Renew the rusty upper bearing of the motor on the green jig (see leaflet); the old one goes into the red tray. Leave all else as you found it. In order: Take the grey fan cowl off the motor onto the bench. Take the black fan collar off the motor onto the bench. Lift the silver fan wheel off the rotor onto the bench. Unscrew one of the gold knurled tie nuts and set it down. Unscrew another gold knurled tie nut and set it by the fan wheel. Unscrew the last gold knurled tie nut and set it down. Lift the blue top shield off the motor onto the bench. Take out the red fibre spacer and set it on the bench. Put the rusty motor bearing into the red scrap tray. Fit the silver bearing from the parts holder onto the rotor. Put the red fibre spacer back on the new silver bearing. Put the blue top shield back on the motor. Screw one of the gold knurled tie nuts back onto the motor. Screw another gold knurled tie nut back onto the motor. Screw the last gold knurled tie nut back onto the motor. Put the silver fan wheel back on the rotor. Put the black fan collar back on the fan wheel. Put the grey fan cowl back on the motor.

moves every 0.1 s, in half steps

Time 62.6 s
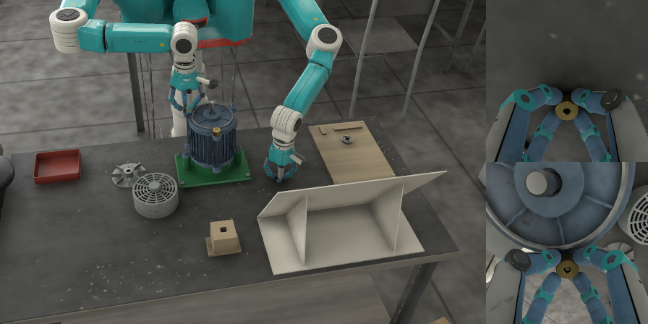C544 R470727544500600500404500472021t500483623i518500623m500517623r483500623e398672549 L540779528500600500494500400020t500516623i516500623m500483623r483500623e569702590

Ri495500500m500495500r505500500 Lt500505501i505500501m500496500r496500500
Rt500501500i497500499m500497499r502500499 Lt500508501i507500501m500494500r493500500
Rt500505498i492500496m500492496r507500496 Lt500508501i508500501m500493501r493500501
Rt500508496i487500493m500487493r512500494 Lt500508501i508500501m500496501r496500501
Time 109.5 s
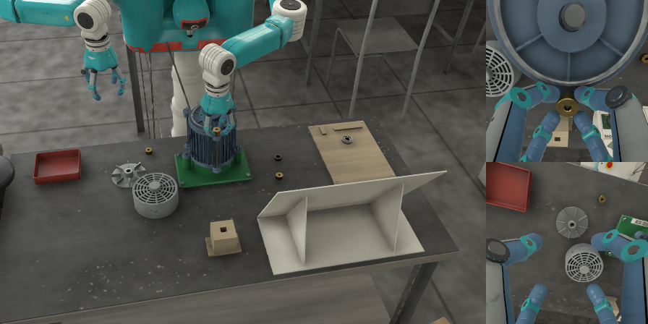C544 R417706535500600500594500466066t500460623i539500623m500540623r460500623e351661563 L492727518499600500552500586024t500519623i518500623m500481623r482500623e538674574

Lt500496500i495500500r505500500
Lt500501500i495500500m500505500r503500500
Li499500500m500505500r500500499
L501498501500492500500t500496498i495500497m500504498r506500497
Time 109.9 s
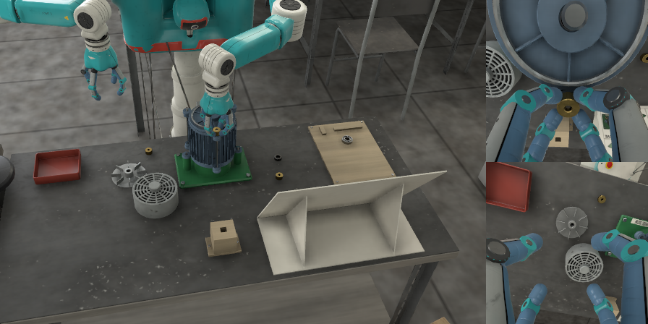C544 R417706535500600500594500466066t500460623i539500623m500540623r460500623e351661563 L492727518499600500552500586021t500519623i516500624m500485624r483500624e538674574

L501498501501454499500t500489495i485500492m500513492r516500492
L500498503501412499500t500483492i476500486m500522486r524500486
L500496503499392499500t500482491i474500483m500525484r526500484e499510499
L500496503499388499500m500524485
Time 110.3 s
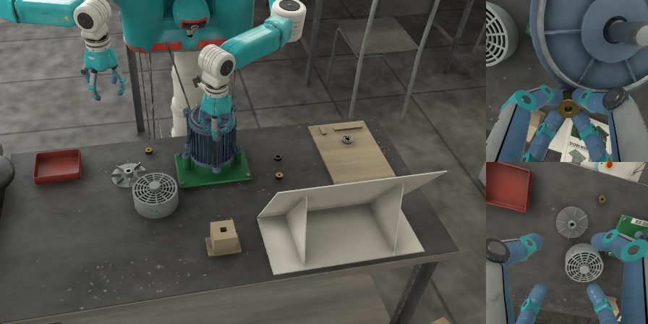C544 R417706535500600500594500466066t500460623i539500623m500540623r460500623e351661563 L492727518500600500501500600016t500516622i514500623m500486622r485500623e538675574

L500496503500388500500i475500484
L500496503500388500500
L499496501500388500500
L499496501500388500500
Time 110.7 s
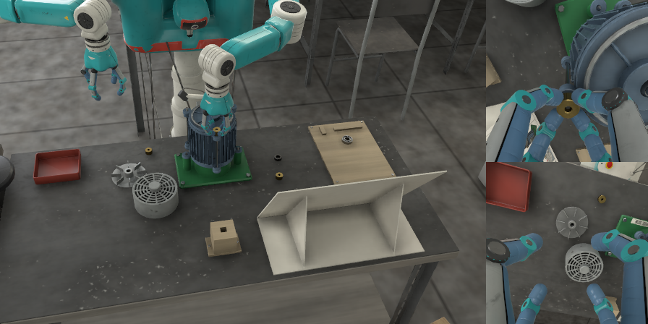C544 R417706535500600500594500466066t500460623i539500623m500540623r460500623e351661563 L492727518500600500426500568016t500516623i514500623m500486622r485500623e538675575

L499496501500388500500
L497496503500388500500
L499496501500388500500
L497496500499388499500
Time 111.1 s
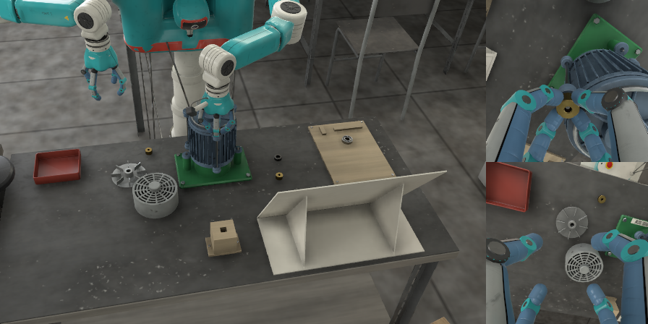C544 R417706535500600500594500466066t500460623i539500623m500540623r460500623e351661563 L492727518500600501400500491016t500515623i514500623m500486622r485500623e538676575

L497496500499386499500
L497496500500386500500
L497496500499388501500i475499484r526499483
L497496500500388500500i475499484r526499483e499510501
